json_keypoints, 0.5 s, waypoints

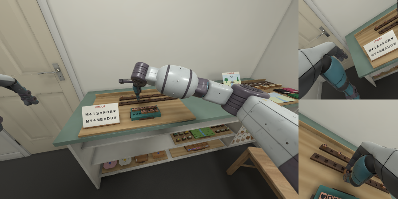R 877 -112 907, 14 -1 -99, 98 -16 14, 5, tips 21 39 153, 24 75 155, 9 54 79. L 637 333 1045, 0 0 -100, -100 0 0, 119, tips 22 14 152, 30 -130 154, 6 -130 154. Base. Head -16 31. Camera 264 -24 1253, 82 -23 -52, -27 -96 0
{"right": {"points": [860.1, -110.5, 1025.5, 864.6, -110.3, 905.0, 888.9, -114.2, 908.4], "thumb": [21.2, 39.3, 152.8], "index": [23.7, 74.7, 154.9], "middle": [8.6, 54.3, 79.3]}, "left": {"points": [636.6, 333.3, 1165.4, 567.1, 333.0, 1045.5, 706.1, 333.1, 1045.4], "thumb": [21.5, 13.7, 151.9], "index": [29.9, -129.7, 153.6], "middle": [5.8, -130.1, 154.5]}, "base": [0.0, 0.0, 0.000], "head": [-0.272, 0.546]}

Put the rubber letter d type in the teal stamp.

{"right": {"points": [754.6, -98.4, 1010.8, 762.8, -98.3, 890.7, 782.3, -101.4, 893.7], "thumb": [22.1, 48.7, 150.3], "index": [24.8, 66.1, 151.7], "middle": [8.6, 55.0, 78.8]}, "left": {"points": [636.6, 333.0, 1165.3, 567.1, 332.9, 1045.3, 706.1, 333.0, 1045.3]}, "base": [0.0, -0.1, 0.000], "head": [-0.270, 0.546]}
